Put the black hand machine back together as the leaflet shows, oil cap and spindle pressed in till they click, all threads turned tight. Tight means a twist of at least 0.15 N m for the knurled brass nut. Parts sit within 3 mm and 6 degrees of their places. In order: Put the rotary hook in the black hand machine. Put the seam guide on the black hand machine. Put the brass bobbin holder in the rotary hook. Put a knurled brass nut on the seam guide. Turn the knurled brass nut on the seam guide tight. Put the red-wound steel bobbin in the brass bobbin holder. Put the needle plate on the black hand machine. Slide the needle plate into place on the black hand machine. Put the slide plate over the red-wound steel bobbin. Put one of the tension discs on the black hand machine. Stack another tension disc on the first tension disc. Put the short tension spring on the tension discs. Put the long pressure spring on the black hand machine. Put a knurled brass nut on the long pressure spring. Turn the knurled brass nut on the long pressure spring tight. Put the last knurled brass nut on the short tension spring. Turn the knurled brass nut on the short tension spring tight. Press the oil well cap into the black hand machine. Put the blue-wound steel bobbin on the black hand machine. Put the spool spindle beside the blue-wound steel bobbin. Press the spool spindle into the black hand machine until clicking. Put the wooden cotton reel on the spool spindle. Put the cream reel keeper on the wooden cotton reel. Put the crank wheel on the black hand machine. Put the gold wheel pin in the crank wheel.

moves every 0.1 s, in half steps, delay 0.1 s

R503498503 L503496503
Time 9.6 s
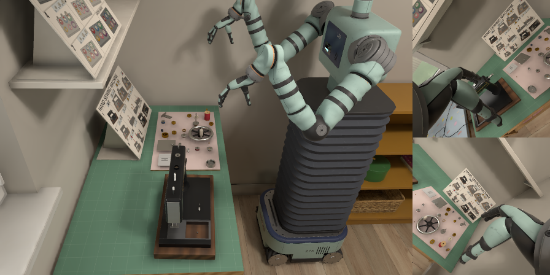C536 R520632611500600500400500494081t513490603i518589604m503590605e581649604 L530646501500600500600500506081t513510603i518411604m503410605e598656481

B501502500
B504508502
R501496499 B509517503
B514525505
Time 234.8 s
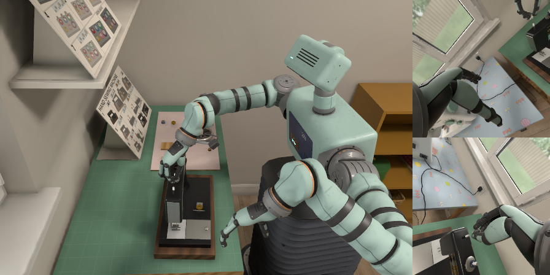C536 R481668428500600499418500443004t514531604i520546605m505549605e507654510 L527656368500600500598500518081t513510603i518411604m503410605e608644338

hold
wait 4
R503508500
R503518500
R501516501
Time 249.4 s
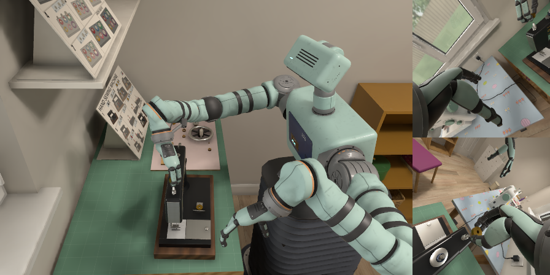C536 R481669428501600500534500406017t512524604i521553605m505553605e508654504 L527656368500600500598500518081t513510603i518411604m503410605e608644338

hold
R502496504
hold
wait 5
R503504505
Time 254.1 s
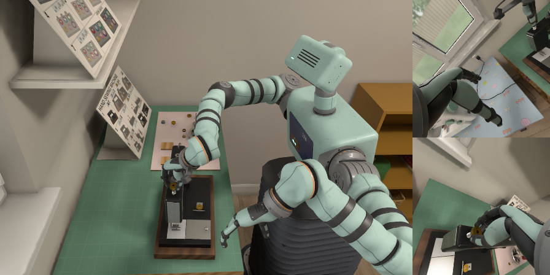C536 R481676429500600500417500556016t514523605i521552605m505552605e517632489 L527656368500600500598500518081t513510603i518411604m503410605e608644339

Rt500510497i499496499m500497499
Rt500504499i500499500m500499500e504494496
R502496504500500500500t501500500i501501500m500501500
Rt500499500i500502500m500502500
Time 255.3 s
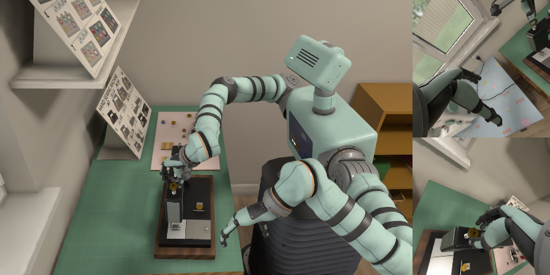C536 R481673428500600500417500556029t513518605i520559605m505559605e519627488 L527656368500600500598500518081t513510603i518411604m503410605e608644338

Ri500501500
Rt500501499
R503496503500474500500t500507499i500495500m500495500
R503498503500430500500t500512500i500489500m500489500
R503496505499400499500t500505500i500495500m500496500
R503496505499390499500t500504499m500498499
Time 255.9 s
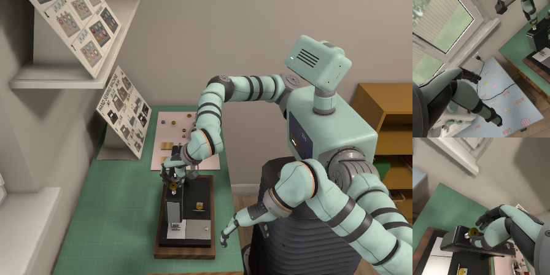C536 R481673428500600500406500534020t513523604i520555605m506555605e514629495 L527656368500600500598500518081t513510603i518411604m503410605e608644338

R502496504499390499500t499500500i500498500m500498500
R503498503499390499500t500503500i500496500m500496500
R503498503499388501500t500502501
R502496504497388500500i500499500m500499500
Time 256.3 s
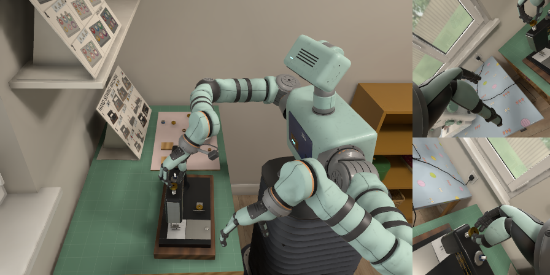C536 R482673428501600501411501454012t513527604i520551605m506551605e506642513 L527656368500600500598500518081t513510603i518411604m503410605e608644338

R500496506499390499500t500504499i499498500m500498500e500560516
R499498504499390499500t500502500i500499500m500499500
R500498503499390499500t500504499i500498500
R500498503499390499500t500500501i501500500
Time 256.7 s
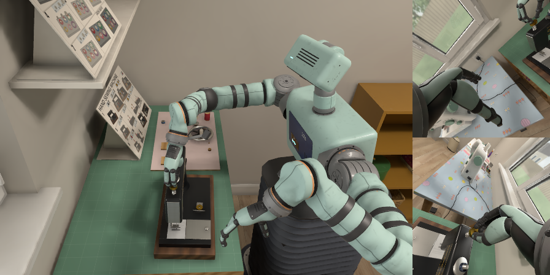C536 R482673429500600501475501403006t513530604i520549605m506549605e505654517 L527656368500600500598500518081t513510603i518411604m503410605e608644338

R501498501497396500500
R501496501499408501500t500499500
R502496504500418503500
R504502504501446501500
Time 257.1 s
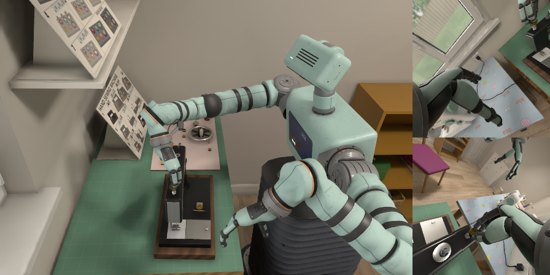C536 R481673429501600500550499413006t513530605i520549605m505549605e509650503 L527656368500600500598500518081t513510603i518411604m503410605e608644338

R506508502
R502506504501526501500
R503504505501564501500
R502504507500584500500t500501500
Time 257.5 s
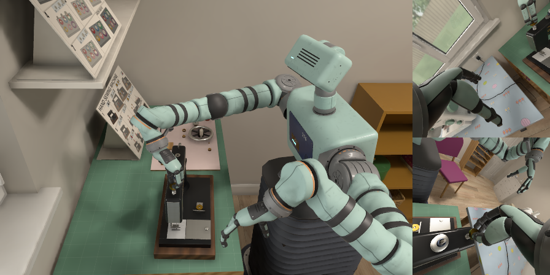C536 R481673428501600500563500423007t513529604i521549605m505548605e511647497 L527656368500600500598500518081t513510603i518411604m503410605e608644338

R500504506500600500500m500500501
R502504504500610500500
R503504503500612500500i499500500
R503504503500610500500e493480526
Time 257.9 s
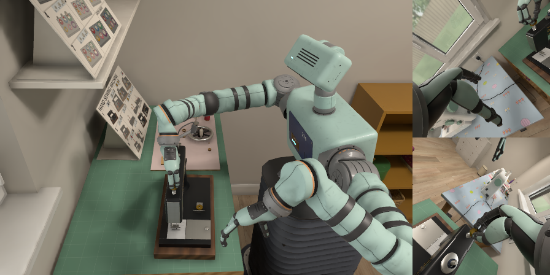C536 R481674429500600501497501400006t513530604i521549605m505549605e505654515 L527656368500600500598500518081t513510603i518411604m503410605e608644338

R503504503497612500500
R503504503497612500500m500500502
R502504504500612500500i500499500
R502504504500612500500i500498500
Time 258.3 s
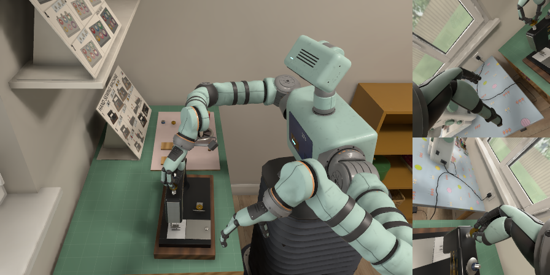C536 R482674428501600500424501435006t513530604i520550606m505548605e505646516 L527656368500600500598500518081t513510603i518411604m503410605e608644338

R500504503500612500500
R500506503501612501500i499497499m500502502
R502506504501612501500m500503502
R502502504500598503500m500504502
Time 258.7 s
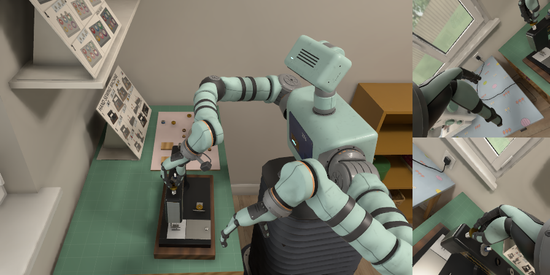C536 R481674428501600500401501513005t513530604i520549606m505546605e511632500 L527656368500600500598500518081t513510603i518411604m503410605e608644338

R502494504500556503500i499497499m500505502
R503490505500504503500m500506502
R503492505499448501500
R503496505499408501500i500501500m500500499
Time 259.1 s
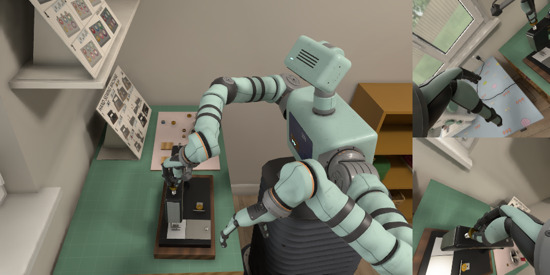C536 R481673428501600500415501552006t513530604i519547605m505550606e518627490 L527656368500600500598500518081t513510603i518411604m503410605e608644339

R503496505497392500500m500498499
R503496503497390500500i501502501
R501498501499390501500
R503498503499388501500e480578559
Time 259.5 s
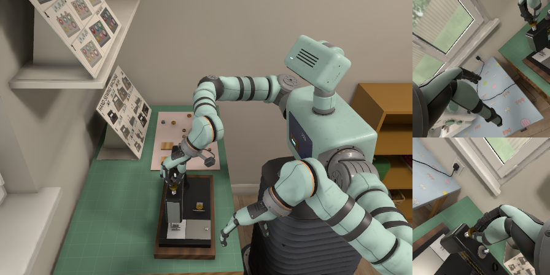C536 R482673428501600500402501479006t513530604i520548605m505550606e507637508 L527656368500600500598500518081t513510603i518411604m503410605e608644338

R502498504499388499500
R500498506499390499500
R499498504497390500500
R500498503499390499500
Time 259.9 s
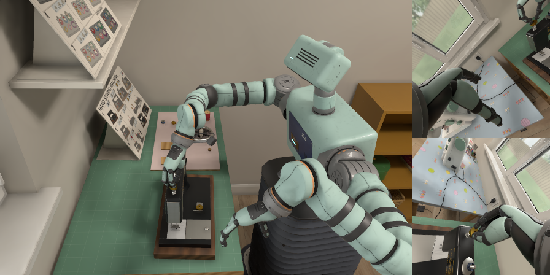C536 R482673429500600501450501413006t513530604i520549606m505549606e505651518 L527656368500600500598500518081t513510603i518411604m503410605e608644338

R500498503499390499500
R500498503497392500500
R501496501499404501500
R501496501500414500500
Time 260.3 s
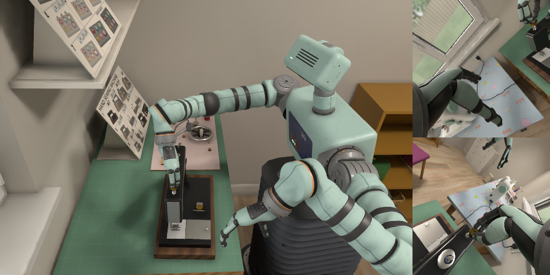C536 R481673429501600500530500405006t513530604i520549606m505549606e507653509 L527656368500600500598500518081t513510603i518411604m503410605e608644338

R504500504500436500500
R506508505500470503500
R503508505503512503500
R500504506501554501500
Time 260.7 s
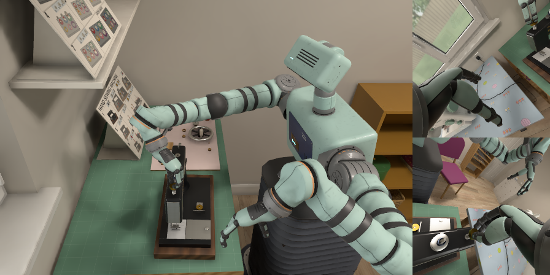C536 R481673428501600499570499428006t513530604i520549606m505549605e512645494 L527656368500600500598500518081t513510603i518411604m503410605e608644338

R500506506501580501500
R500506506500596500500m500499500
R502504504500606500500
R502504504500610500500e488504556
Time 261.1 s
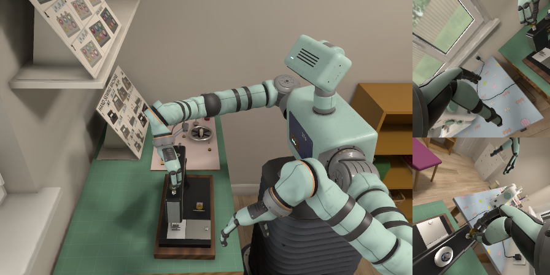C536 R481674428500600500524500403007t512530604i520549606m505550605e506654511 L527656368500600500598500518081t513510603i518411604m503410605e608644338

R503504503499612499500
R503504503499612499500
R503504503500612500500
R503504503500612500500
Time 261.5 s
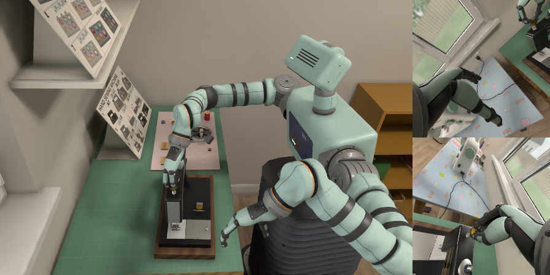C536 R482674428500600500444501417006t512530604i520549606m505549605e505650518 L527656368500600500598500518081t513510603i518411604m503410605e608644338

R500504503500612500500i499499499
R500504503500612500500
R500504503500612503500i499498499m501500501
R502504504500612503500m501501502
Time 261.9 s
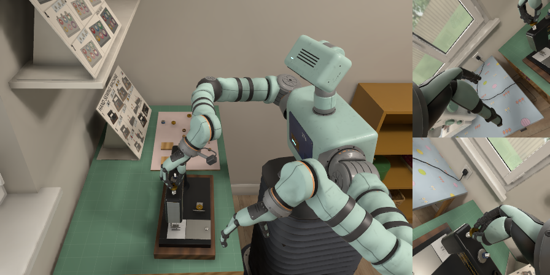C536 R481674428502600500401502486006t513530604i520550605m505547604e508636507 L527656368500600500598500518081t513510603i518411604m503410605e608644338

R502502504501606501500m501502502
R502496504500570503500m500504502
R502490504i499497500m500505503
R502490504499506501500
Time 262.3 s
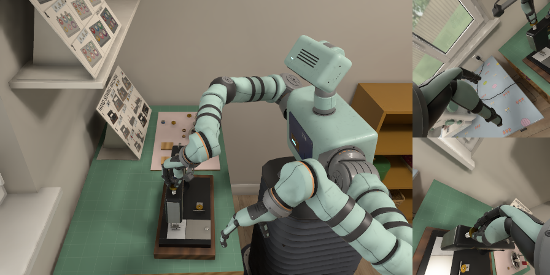C536 R481674428501600500416501554005t513530604i520550605m506546605e518627489 L527656368500600500598500518081t513510603i518411604m503410605e608644339

R503492505i500499500m500501500
Ri501501500m500499499
hold
R501498501500494500500
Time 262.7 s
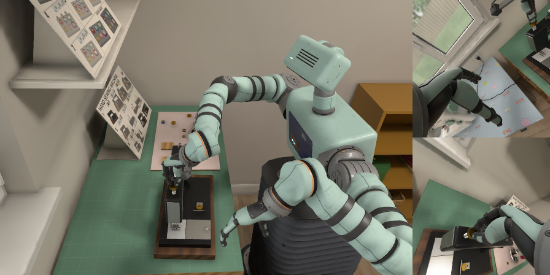C536 R481673429501600500417501556006t513530604i520547605m506549606e519627489 L527656368500600500598500518081t513510603i518411604m503410605e608644339

R501498501500458500500m500500499
R502498504500416500500e449536575
R503496505499394501500
R503496505497390500500
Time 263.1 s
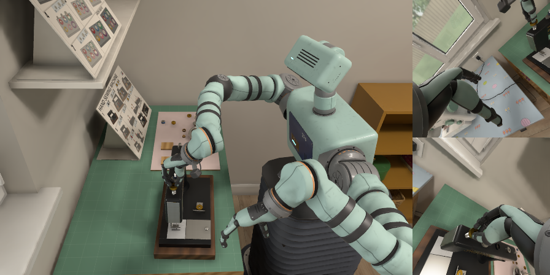C536 R481673428501600500404501527006t513530604i520548605m506549605e513630497 L527656368500600500598500518081t513510603i518411604m503410605e608644338

R503498505499390499500
R502498504500388500500
R500498503500388500500
R500498503499390499500
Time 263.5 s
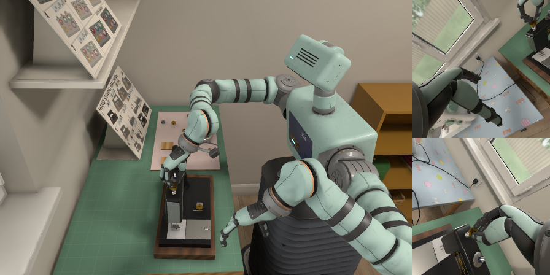C536 R482673428500600501416501446006t513530604i520548605m506549605e505644514 L527656368500600500598500518081t513510603i518411604m503410605e608644338

R502498504499390499500
R502498504499390499500
R499498504499390499500
R500498503499392499500
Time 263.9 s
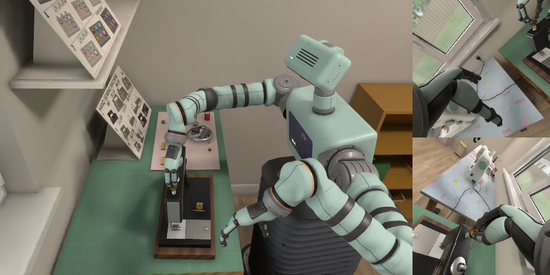C536 R482673429500600501484501401006t513530604i520548605m506549605e505653517 L527656368500600500598500518081t513510603i518411604m503410605e608644338

R501498501497400500500
R501498501499412499500
R503498503500428500500
R504504504500460503500
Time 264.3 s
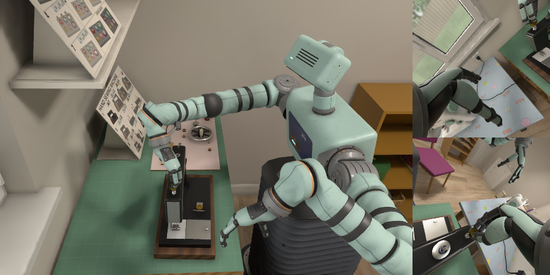C536 R481673429501600500556499417006t513530604i520548605m506549605e509649501 L527656368500600500598500518081t513510603i518411604m503410605e608644338

R504510504503498503500
R502506507501542501500
R502504507501574501500
R502504507500592500500
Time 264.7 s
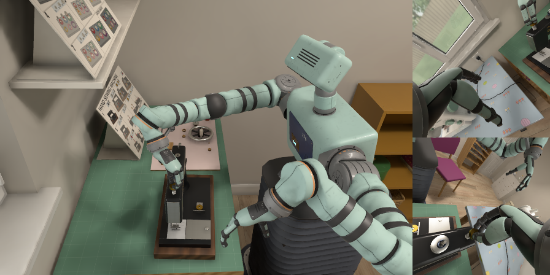C536 R481674428500600500559500419007t512530604i520548605m506549605e510649500 L527656368500600500598500518081t513510603i518411604m503410605e608644338

R502504504500604500500
R503504503500608500500m499499501e487510560
R503504503499612499500
R500504503499612499500
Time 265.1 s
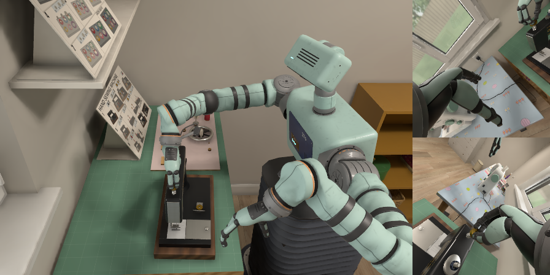C536 R482674428500600501489501401007t512530604i521549605m506550604e505654516 L527656368500600500598500518081t513510603i518411604m503410605e608644338

R500504503500612500500
R500504503500612500500m500499502
R500504503500612500500i499499500
R500504503500612500500
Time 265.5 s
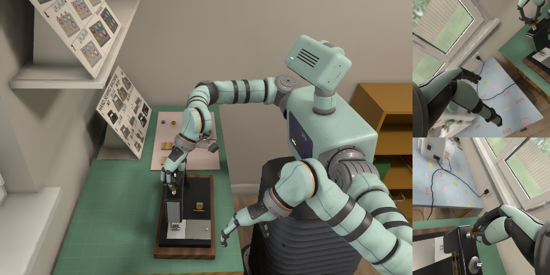C536 R482674428501600501419501442006t513530604i521549605m505548604e505644515 L527656368500600500598500518081t513510603i518411604m503410605e608644338

R502504504499612501500m501502502
R502504504500612503500
R502504504501612501500i499498499m501504502
R502498504500582503500m500505503
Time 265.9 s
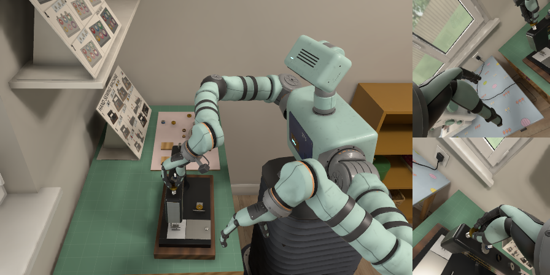C536 R481674428501600500402501521005t513530604i520550606m505545604e512631498 L527656368500600500598500518081t513510603i518411604m503410605e608644338

R502492504500538503500i499497499m500506503
R500490506499482501500m500506503
R503492505500428500500m500505501e457526564
R503496505500398500500i501500500m500501499
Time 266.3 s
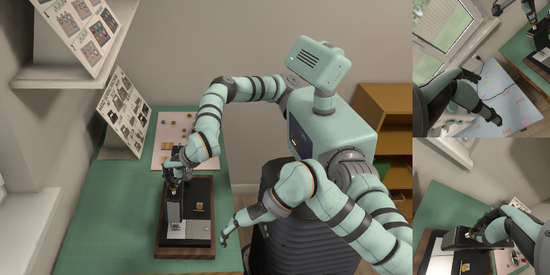C536 R481673428501600500413501548006t513530604i519548605m505550607e517627491 L527656368500600500598500518081t513510603i518411604m503410605e608644339

R503496503497390500500m500498498
R503496503497390500500i501501500
R503498503499390501500
R502498504499390501500
